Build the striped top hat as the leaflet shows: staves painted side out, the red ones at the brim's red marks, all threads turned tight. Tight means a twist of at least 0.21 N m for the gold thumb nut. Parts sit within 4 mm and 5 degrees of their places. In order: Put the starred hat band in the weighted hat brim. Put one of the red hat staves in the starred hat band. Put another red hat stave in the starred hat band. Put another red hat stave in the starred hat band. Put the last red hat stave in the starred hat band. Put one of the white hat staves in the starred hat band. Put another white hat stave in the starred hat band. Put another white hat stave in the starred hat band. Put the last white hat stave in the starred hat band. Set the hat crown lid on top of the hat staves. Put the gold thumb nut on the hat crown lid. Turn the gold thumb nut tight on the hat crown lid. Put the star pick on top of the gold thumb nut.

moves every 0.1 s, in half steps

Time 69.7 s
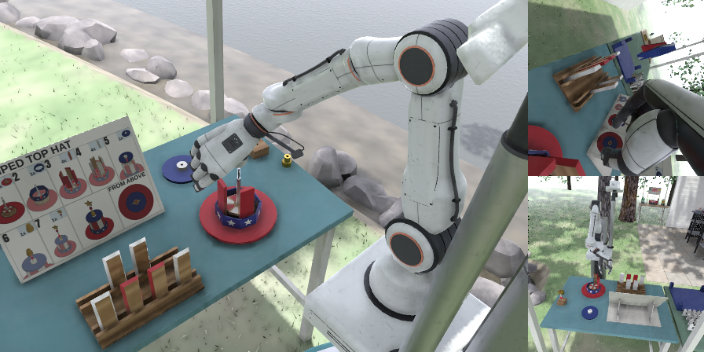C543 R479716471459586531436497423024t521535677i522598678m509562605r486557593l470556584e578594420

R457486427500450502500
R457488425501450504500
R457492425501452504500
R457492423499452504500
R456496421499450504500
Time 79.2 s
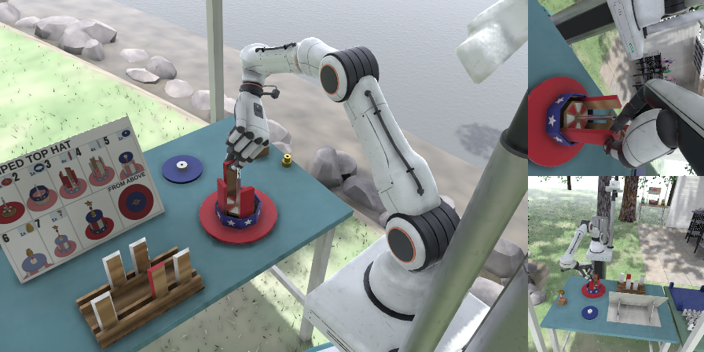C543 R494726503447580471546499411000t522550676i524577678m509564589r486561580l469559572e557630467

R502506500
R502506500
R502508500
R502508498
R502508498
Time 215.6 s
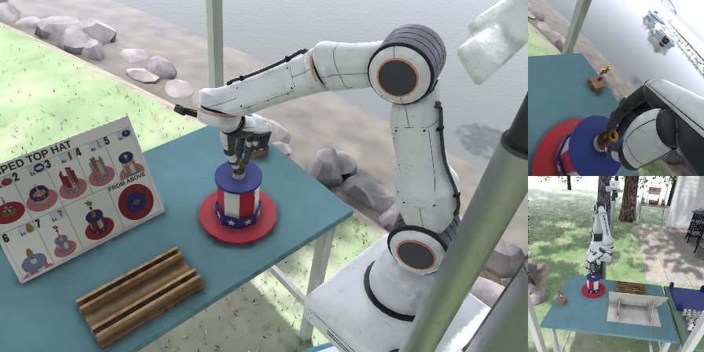C543 R500714492500600500544500590015t519547676i533584677m509582677r486559581l469559573e568596417

Rt500498500i500502500m500502500
Rt501498500i500503500m500503500
Rt501495500i500506500m500507500r500499501l501499501
R502496500t501489500i500511500m500514500r500497504l501497504
Rt501486501i500514501m500516501r500498509l500499503
Rm500512501l501498507
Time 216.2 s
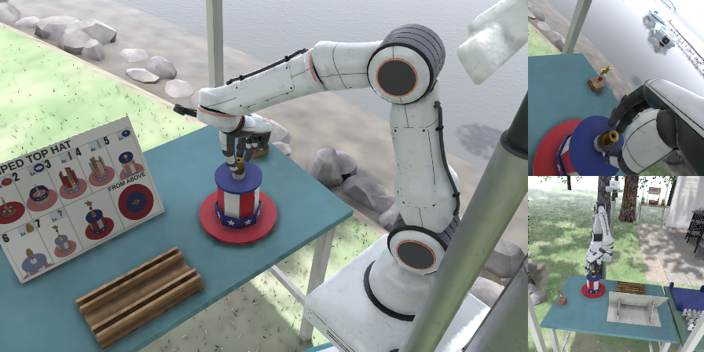C543 R499714492500600500543500590038t520537676i533596678m509596677r486557586l469557576e567596418

hold
Rt501498500r500500503l500500504
Rr500500503l500500502
Rl500500502
Ri500501500r500500502l501499503
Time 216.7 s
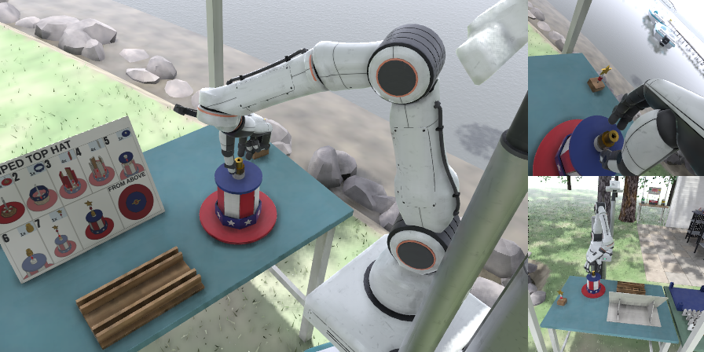C543 R499714492500600500543500590049t521531677i533601678m509602678r486557593l469556583e567596418

hold
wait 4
R504496499t500504500i500496500m500498500
Rt500509500i500490500m500492500
Rt500513500i500487500m500488500
Rt500512500i500487500m500488500
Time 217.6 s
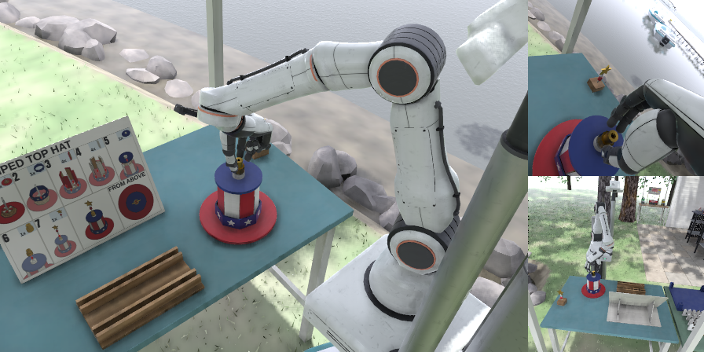C543 R500714492500600500543500590029t521541677i533591679m509592678r486557594l470556584e568596417

Rt500511500i500493500m500489500
Rt500503500i500494500m500495500
Rt500504500m500496500
Rt500502499i500497499m500500499
Rt501507497i500496498m500498498r500501497l500500497
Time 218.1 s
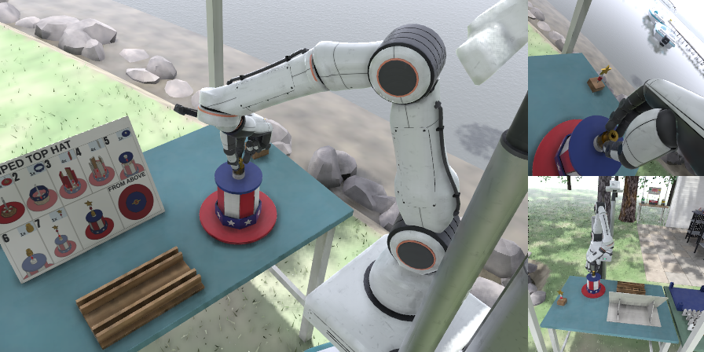C543 R500714492500600500543500590016t521547677i533584678m509584677r486557594l470556584e568596417

Rr500500496l501501496
Rt501507498r500500496
Ri499497499r500500496l501501496
Rt500507498m500499500r500500496
R502496502500504500500t500508498i499496499m500498500r500500496l500501497
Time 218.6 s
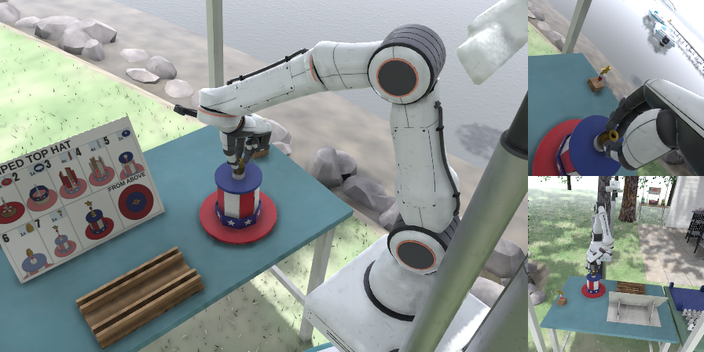C543 R500714492500600500544500590014t521548676i534583678m509583676r486557587l470557578e568596417

R502496502500518500500r499501496l500501497
R502496502500538500500t501510498i499495499r499501496l500501497
R502496502500564500500t502511497m500497499r500501496l500501497
R502498502498586500500r500501496l500501497
R503498504498600500500t503512497i499494499m499496499l500501497
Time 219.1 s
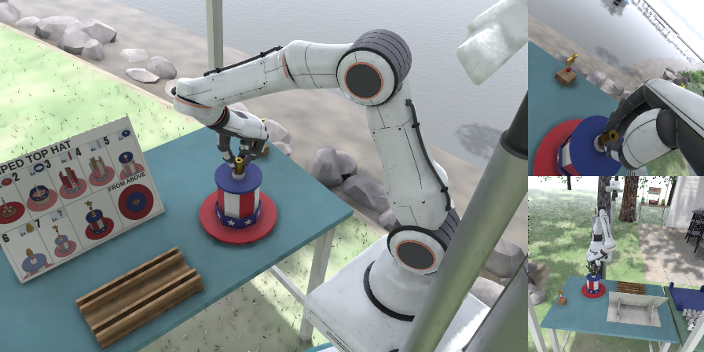C543 R499714492499600500585501553013t520548676i533582678m509582676r486558581l469559574e557601424

R503498504500608498500t503512497i499494498r499502498
R503498504500608498500
R503500506498612500500t504511497i499496498m500497499r499502499
R503500506498610502500t504509498m500498499r500502499
R505500505498608502500i499497499
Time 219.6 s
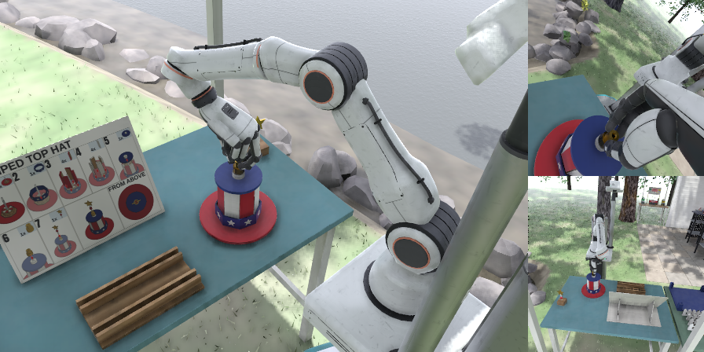C543 R499714492500600501589500453012t520549676i533582678m508583677r486561579l469560572e544616441

R505498505498604500500
R505498505498594502500i499496499m500496499
R507500505498572502500
R507498505498548502500t503505499m500497499
R505498503500508502500t501502499i500499499m500499499
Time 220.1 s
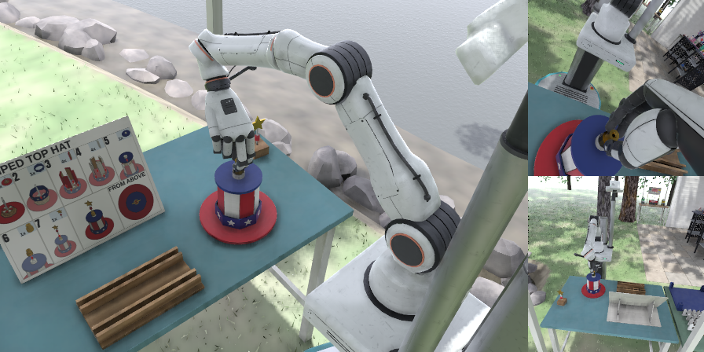C543 R499714493501600499541499409012t520550676i533583678m508583677r486561579l469559572e548620451

R505498503501470504500t500499500i500501500m500501500
R504498501500438502500t500498500i500501500m500501500
R504498499500416500500t500498500i500502500m500502500
R502498498500400500500t500497500i500502500m500502500
R502496498502394500500t500494500i500507500m500506500r500499502l500499502
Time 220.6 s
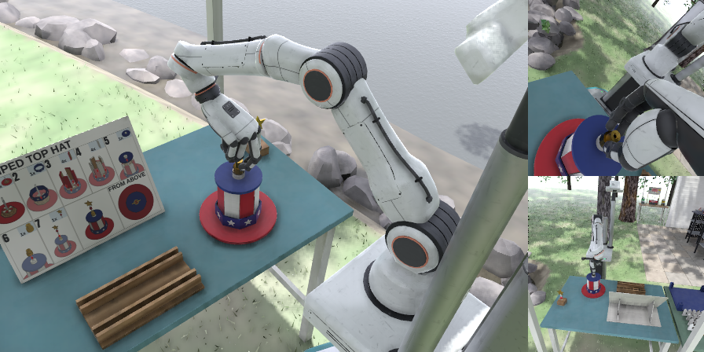C543 R499715493499600499591501458019t520546676i534586678m508587677r486561579l469559572e545618444

R501494496502390498500t500494500m500507500
R501494496502390498500t501495500i500505500m501504500r500497509l501497507
R502494498502390500500r500498506l501498504
R504494497502390500500t501503501i500497500m501498501r500498511l501498510
R503494495502390500500t500505501i500495500m500496501l501499507
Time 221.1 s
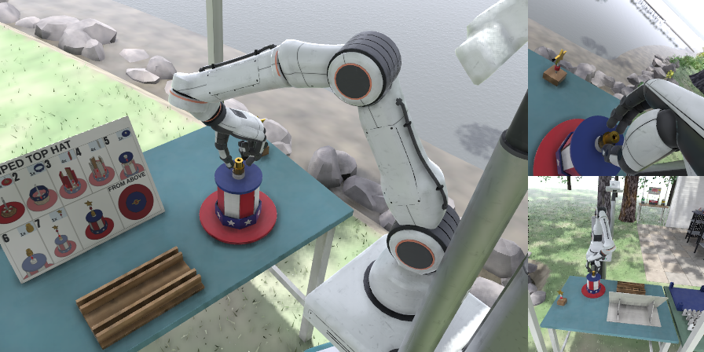C543 R499715492500600498581501558027t521542677i534590678m509591678r486557590l469556581e554604426

R503494495502392500500t500505500i500495500m500496500
R506494497502396502500t500506500i500495500m500494500
R506494497502398502500t500502500i500499500m500499500
R506494497502402502500t500506498i500498499m500498499r500500499l500500499
R508496497500408502500t501510497i499497499m500498498r500500496l501500496
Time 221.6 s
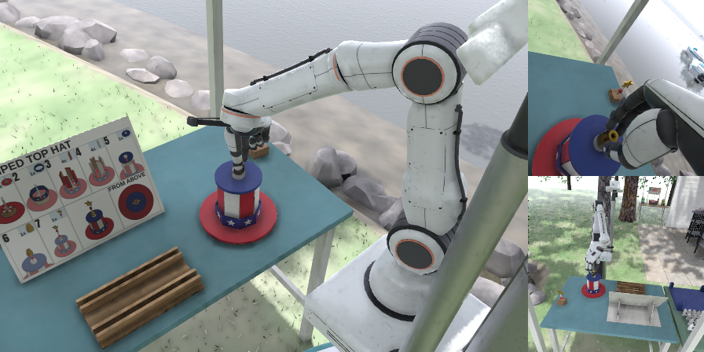C543 R500714492501600499498501600017t522547677i534585678m509586677r486557593l470556584e576593414

R506496499501424504500t501512496i499496498m499496498
R506494501501446504500r500500496l501501496
R504494501501484504500t499510497i499495498m500497499r500500496l501501496
R502494502502524502500r500500496
R500494502502558502500i499494499r500501496l500501497
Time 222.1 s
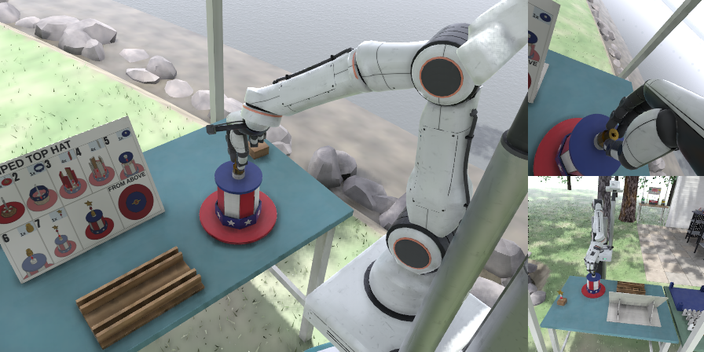C543 R500714492500600499481501598013t521550676i533585677m509583676r486557586l470557578e583592411

R500494502500580500500r500501496l500501497
R500494502500592500500r500501496l500501497
R500496502500598498500t502510497m500497499r499501496l500501497
R500496502500604498500
R501496504500608498500
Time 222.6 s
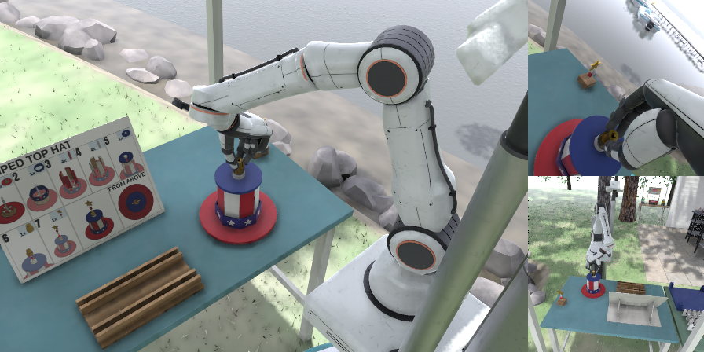C543 R499714492499600500566501575013t520549676i533583677m509582676r486558581l469558574e564597419

R501496504497610496500t503512497r500502498l500501499
R501498504498610498500
R503498506498608498500
R503498506498608500500
R503498506498612500500t505512497m499498499r499501499
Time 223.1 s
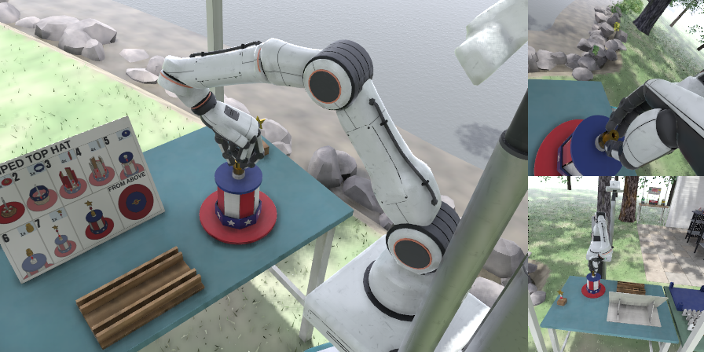C543 R499714492500600501598500479012t519550676i533583677m509583676r486560580l469559573e546613436

R505498507498608500500
R505498507498602502500
R507498505498598502500
R509498505498582502500
R507498505499560504500t506509498m500496499
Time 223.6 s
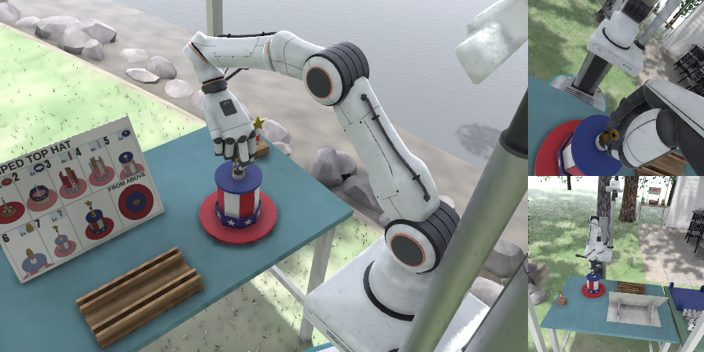C543 R498714493501600500547499412012t520551676i533584678m508583676r485561579l469559573e547620450

R507498503499524504500t503504499i500498499m500498499
R507498503498484502500t499500500i500499500m500499500
R504498501500448502500t499499500i500501500m500501500
R504498501500422502500t499498500i500502500m500502500
R504496499500406500500t500498500i500503500m500503500
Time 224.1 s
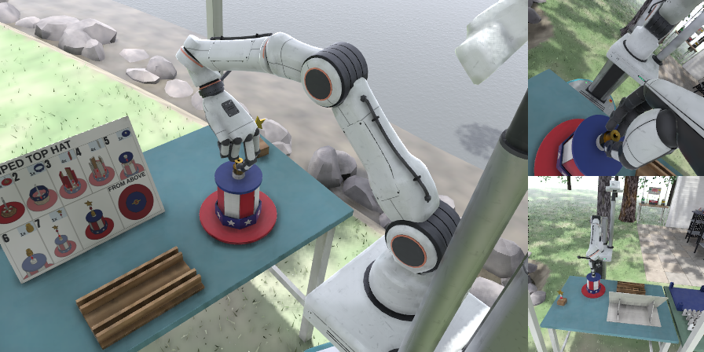C543 R499714493499600499576500435017t520548676i533586678m508586677r485561579l469559573e546619447

R502496498500396500500t500497500i500504500m500503500
R499496496502392498500t501493500i500505500m500507500r501497504l500500503
R501496496502390498500t501493500i500504500m501505501r500497509l501497507
R501496496502390498500t501495500r500498506l501498505
R503494495502392500500t501501500m501502501r500499511l501497507
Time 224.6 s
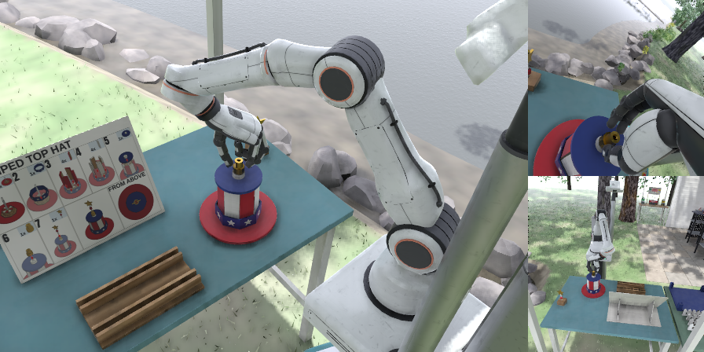C543 R499715493500600499595501532030t521540676i533591678m509592678r486558587l469557578e549608431

R503494495502390500500t501506500i500496500m500496500l501498506
R503494495502392500500r500500506
R503494495500394502500i500496500m500495500
R506494497500396502500t500499500i500496500m500496500
R506496497500400502500i500496500m500496500
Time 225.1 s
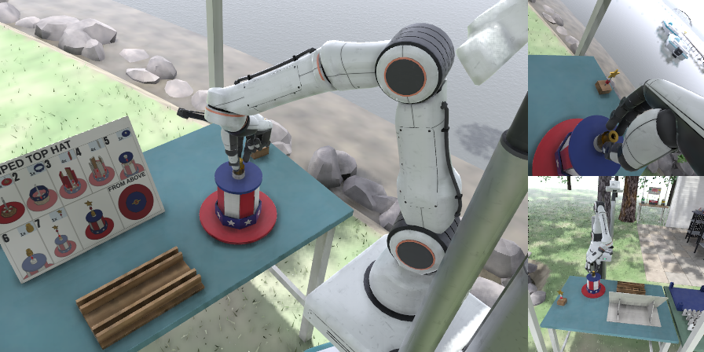C543 R500714492501600498523501597020t522545677i533586678m509587678r486557594l470555584e570595417

R506496497500406502500t500501500i500501500m500501500
R506496497503416504500t500506499i500500499m500499500r500500499l500501499
R506494499503436504500t500511498i500498499m500497499r500500496l501501497
R504494499501460504500t501512497i499495499m500494498l501501496
R502496502501482504500r500500496l501501496
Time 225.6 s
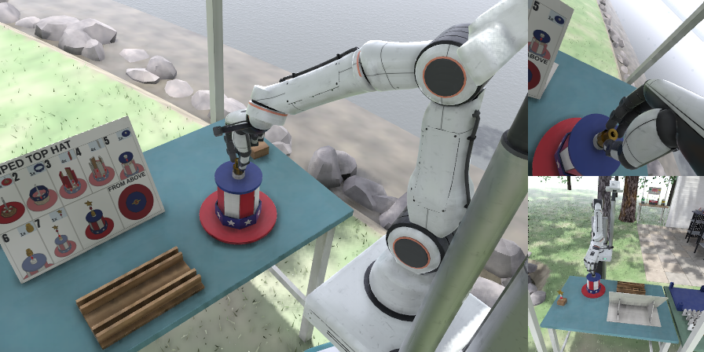C543 R500714492501600500463501593013t522550676i533586678m509582676r486557590l470556581e584592411

Rt501509497i499493498m500497499r500500496l501501496
Rt501510497r500500496
Ri499493498r500501496l500501497
R500496500498510500500r500501496l500501497
R498496500498526500500r500501496l500501497
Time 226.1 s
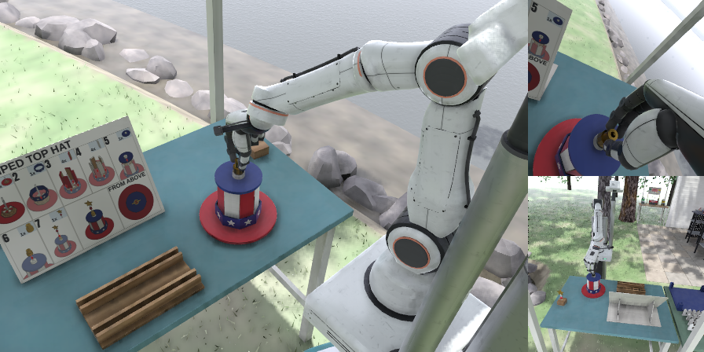C543 R500714492500600499468501595012t521549676i533585678m509581676r486558584l470558576e584592411

R498496500500548500500r500501496l500501497
R498496500500572498500
R496496501500590498500t503511497r499501497l500501498
R496496503500598498500
R496496503500600498500t504511497r499502498
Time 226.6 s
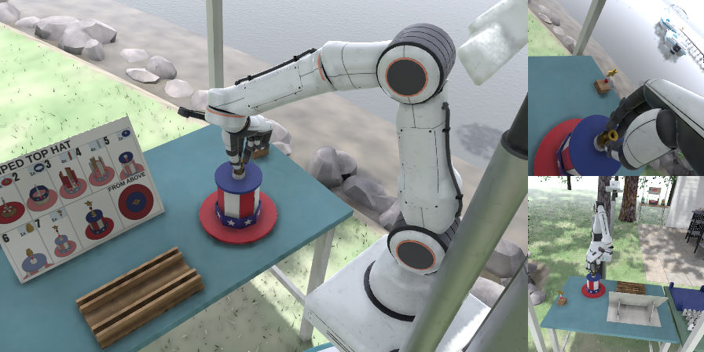C543 R500714492499600499543501590012t519549676i533584677m509581676r486559580l469559572e571595416

R496498503499604496500t505512497r500502499
R497498505499608496500r500502499
R497498507498610498500
R499498506498608498500t506512497
R501498508498610498500
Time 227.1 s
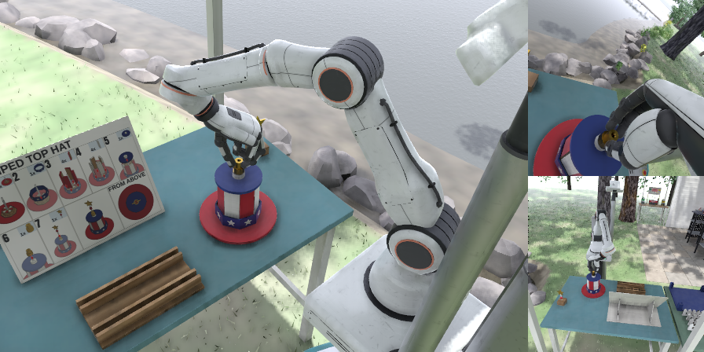C543 R499714492500600500600500509012t519550676i533584678m509582676r486561579l469559572e548609431

R501498508498608498500
R503500508498608500500
R503500508500606500500t507510497m500497499
R505498507500600500500
R507500507498590502500
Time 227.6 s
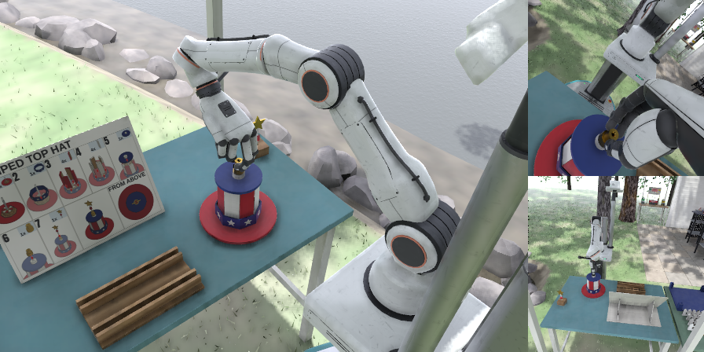C543 R498714493502600500561499421012t520551676i533585678m509583677r486561579l469559572e545621448

R507498507499568504500
R507498505499540504500t504506498i499495498m500498499
R507498503500500502500t501501500i500499500m500499500
R505496503500462502500t499499500i500501500m500501500
R504496501500432502500t499499500i500502500m500501500
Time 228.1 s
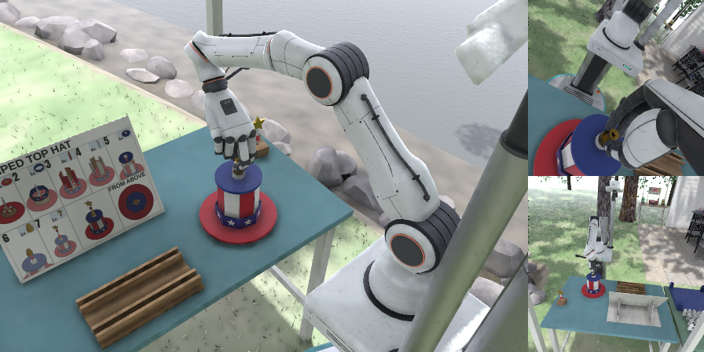C543 R498714493500600499557499418015t520550676i534587678m509585677r486561579l469559572e547620450

R504498499500410502500t499498500i500502500m500502500
R502498500500400500500t500497500i500503500m500502500
R502496500502392498500t500493500i500505500m500506500r500499502l500499502
R502496498502390498500t501494500i500503500m500506500r500495505l501496504
R501494494500388500500t501495501i500502500m500506500r500497509l500499506
